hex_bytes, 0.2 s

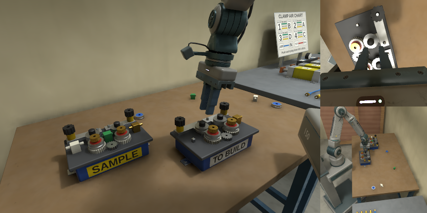R 121 224 459, -16 99 -4, -29 -1 96, 22. Base. Camera 359, -2 42 91, 100 5 0

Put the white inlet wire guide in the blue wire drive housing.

60C9167728377E06FFCC5800800800
